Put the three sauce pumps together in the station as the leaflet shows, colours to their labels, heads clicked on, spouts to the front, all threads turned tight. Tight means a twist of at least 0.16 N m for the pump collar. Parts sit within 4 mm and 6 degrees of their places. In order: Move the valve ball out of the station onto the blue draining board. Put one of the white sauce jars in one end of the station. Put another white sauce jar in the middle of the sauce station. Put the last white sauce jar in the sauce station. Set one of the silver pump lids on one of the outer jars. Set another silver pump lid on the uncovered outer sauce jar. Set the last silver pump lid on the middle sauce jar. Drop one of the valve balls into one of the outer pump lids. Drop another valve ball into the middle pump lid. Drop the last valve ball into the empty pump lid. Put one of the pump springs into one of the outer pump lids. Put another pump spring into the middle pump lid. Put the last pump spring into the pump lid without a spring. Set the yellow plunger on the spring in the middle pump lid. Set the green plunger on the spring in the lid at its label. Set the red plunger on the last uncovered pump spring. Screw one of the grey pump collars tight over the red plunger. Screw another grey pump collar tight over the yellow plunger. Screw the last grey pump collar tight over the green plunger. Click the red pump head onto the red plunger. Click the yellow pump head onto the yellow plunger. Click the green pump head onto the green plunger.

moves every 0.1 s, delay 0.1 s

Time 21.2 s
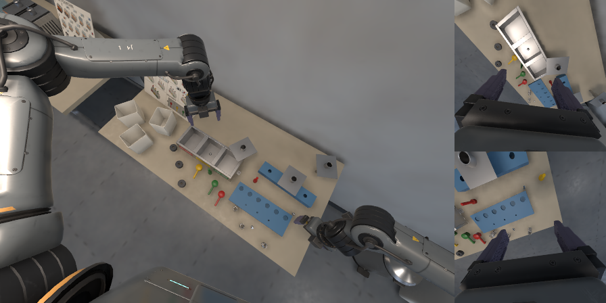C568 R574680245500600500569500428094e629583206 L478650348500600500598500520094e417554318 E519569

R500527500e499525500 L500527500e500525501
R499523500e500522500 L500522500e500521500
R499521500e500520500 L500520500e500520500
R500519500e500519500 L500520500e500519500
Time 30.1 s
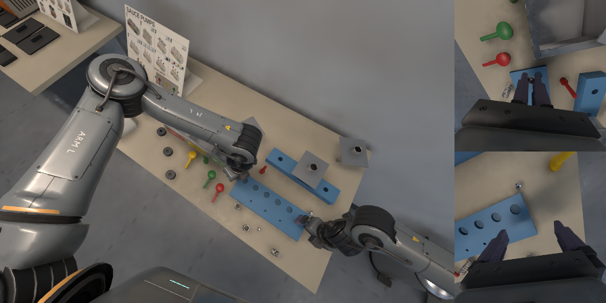C568 R574680245500600500569500428094e629582206 L511674293499600501584500554013e451573318 E519569

L527519461
L525524465
L521527470e532519484
L514525480e522516487
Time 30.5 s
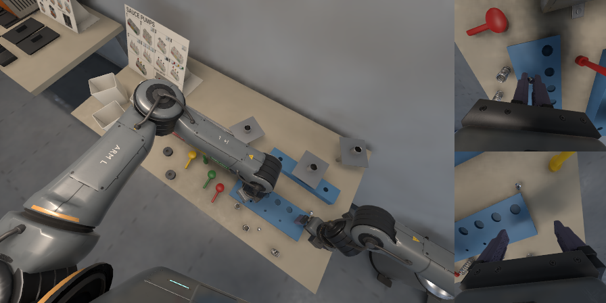C568 R574680245500600500569500428094e629582206 L522685277500600500584500554013e466582311 E519569

L508520490
L502515496
L500510499
L500508500
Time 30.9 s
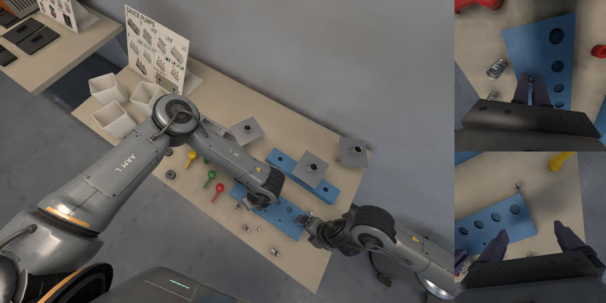C568 R574680245500600500569500428094e629582206 L524692274500600501584500554013e470587308 E519569

L500507501
L500504501
hold
hold
L500502501500500500511
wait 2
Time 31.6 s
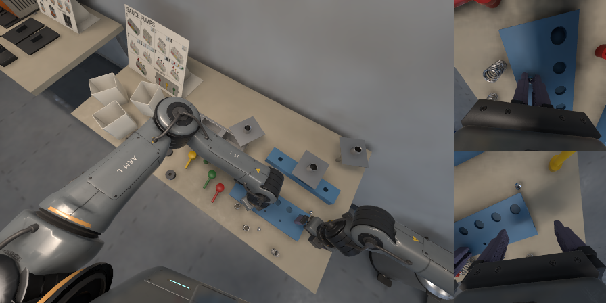C568 R574680245500600500569500428094e629582206 L524693274500600500584500554013e470588308 E519569

hold
L500501500
hold
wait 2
L499487500
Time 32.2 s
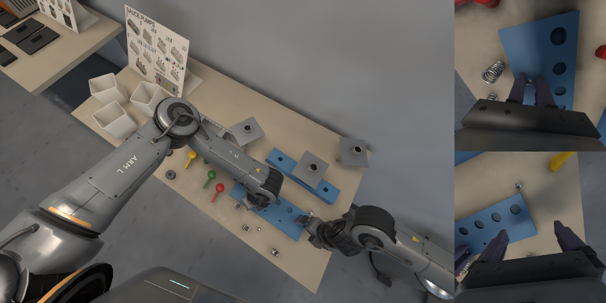C568 R574680245500600500569500428094e629582206 L524694275500600500584500554024e470588308 E519569

L497474501
L488466506
L478464510
L469466514
